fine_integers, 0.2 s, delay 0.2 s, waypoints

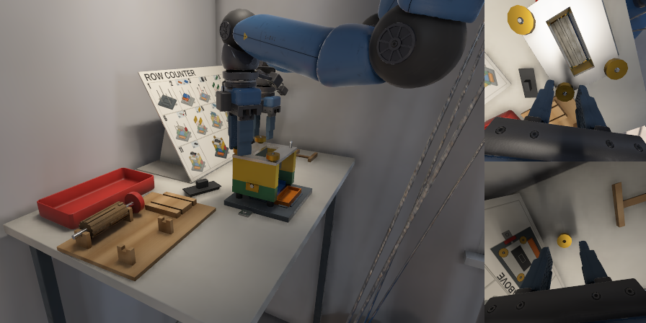R 534 -279 64, 1 0 -100, -99 16 -1, 43. L 430 67 131, -1 0 -100, -78 62 0, 35. Base. Camera 129 626 326, 44 -83 -34, -88 -47 2
53441,-27949,6438,-20366,23850,-38,4278,42982,6738,13105,13585,-28242,28,3522,0,0,0

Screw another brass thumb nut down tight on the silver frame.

53389,-27858,6481,-20217,24028,-3,4278,43025,6725,13098,20090,-24067,43,2922,-14,23,6
